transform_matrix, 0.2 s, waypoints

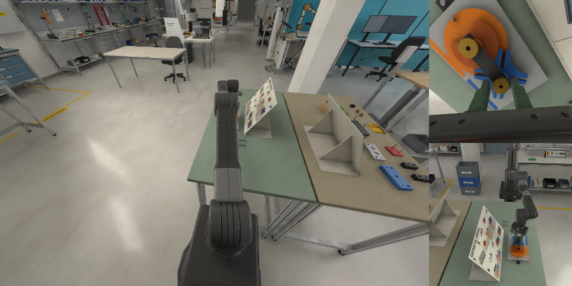R 824 69 71, 0 0 -100, -54 -84 0, 35. Base. Camera -86 16 675, 70 13 -70, 19 -98 0
matrix: 0.840 -0.543 0.003 0.824 -0.543 -0.840 0.003 0.069 0.001 -0.004 -1.000 0.071; gripper: 0.035
base: 0.000 0.000 0.000

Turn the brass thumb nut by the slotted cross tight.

matrix: 0.890 -0.455 0.000 0.825 -0.455 -0.890 0.001 0.069 -0.001 -0.001 -1.000 0.071
